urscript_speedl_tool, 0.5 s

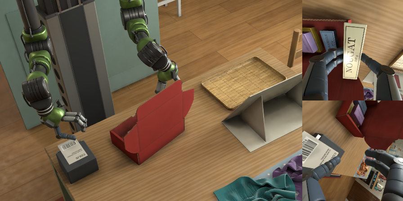R -338 1126 1053, 74 66 -14, 66 -75 -3, 54, tips 0 -36 134, 12 35 135, -12 35 135. L -1 1170 1276, 5 98 -17, 78 7 62, 35, tips 0 25 145, 12 -27 146, -12 -27 146. Base. Camera 1293, -5 68 73, 100 7 0

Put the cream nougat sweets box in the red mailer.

speedl(in_tool([0.000, -0.001, 0.000, 0.00, 0.00, 0.00]), a=5) # right
rq_move(144) # right
set_thumb([0.000, 0.000, 0.000]) # right
set_index([0.000, 0.000, 0.000]) # right
set_middle([0.000, 0.000, 0.000]) # right
speedl(in_tool([-0.018, -0.152, 0.105, -0.04, 0.09, -0.12]), a=5) # left
rq_move(214) # left
set_thumb([0.000, 0.000, 0.000]) # left
set_index([0.000, 0.000, 0.000]) # left
set_middle([0.000, 0.000, 0.000]) # left
set_base([0.000, 0.000, 0.000])
